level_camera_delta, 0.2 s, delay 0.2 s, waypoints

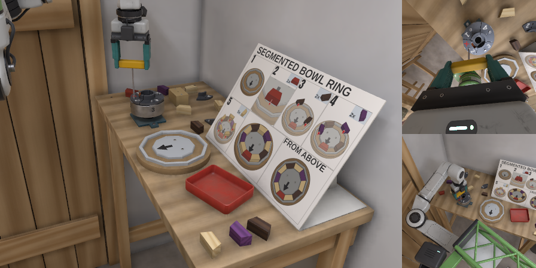R -185 342 1036, 0 100 0, 100 0 -5, 75. Base. Camera 527, 2 48 88, 100 -4 0

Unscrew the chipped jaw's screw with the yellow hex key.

R501500500501406500490 B500500500
